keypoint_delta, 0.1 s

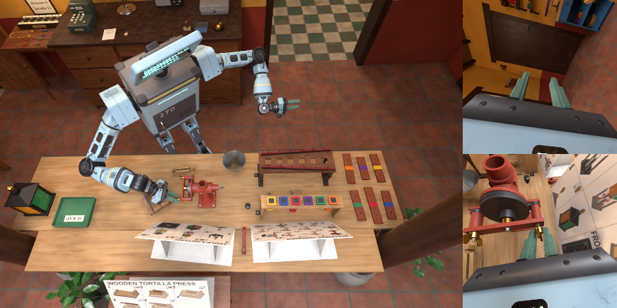R -345 1283 511, 73 68 -12, -1 -17 -99, 15. L 336 1272 1105, 99 -2 12, 2 100 2, 42. Base. Camera 1454, -4 86 51, 100 5 0

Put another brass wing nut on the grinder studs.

R505500500500497486500502515 L500500500 B500500500
